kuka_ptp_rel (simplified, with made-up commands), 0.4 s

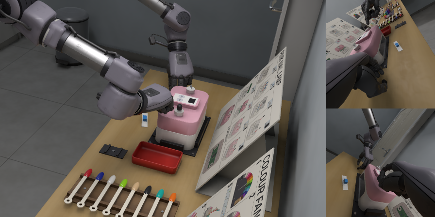R joints 5 -7 63 67 -59 -102, 414 -4 108, 18 45 -88, 33 81 48, 0, tips 32 78 95, 26 110 122, 5 41 64, -11 37 59, -27 36 54. L joints 7 9 56 52 -55 -88, 390 251 31, 0 0 -100, -50 87 0, 24, tips 16 -29 123, 22 -69 125, 5 -69 125, -11 -40 62, -27 -38 56. Torso joints 700. Base. Camera 667 -989 759, -20 82 -53, 95 30 10

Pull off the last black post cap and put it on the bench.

L: PTP_REL {A1 -7.80, A2 1.55, A3 22.54, A4 -4.85, A5 -9.26, A6 13.45}
L: GRIP(21.7)
L: SET_thumb({thumb_x -0.5, thumb_y 0.2, thumb_z 0.3})
L: SET_index({index_x -0.2, index_y 0.5, index_z 0.4})
L: SET_middle({middle_x 0.0, middle_y 1.6, middle_z 0.0})
L: SET_ring({ring_x 0.0, ring_y 0.0, ring_z 4.8})
L: SET_little({little_x 0.0, little_y 0.1, little_z 2.2})
